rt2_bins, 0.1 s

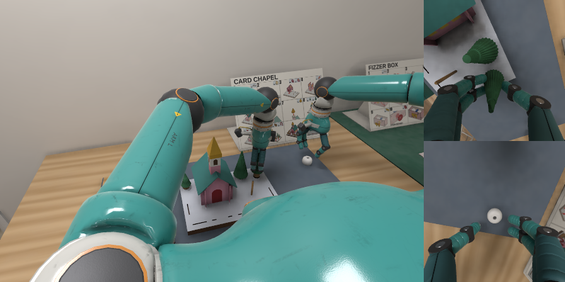R 514 -343 899, 0 -1 -100, 97 25 0, 47, tips 0 -33 146, 12 31 147, -12 31 147. L 482 -124 905, -1 0 -100, 87 -50 -1, 23, tips 0 20 145, 12 -21 146, -12 -20 146. Base. Camera -69 156 1429, 80 -18 -58, -24 -97 -3

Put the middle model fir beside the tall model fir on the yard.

0 128 128 128 128 128 128 159 128 128 128 128 128 128 128 128 128 128 128 126 128 128 128 238 128 128 128 128 128 128 128 128 128 128 128 128
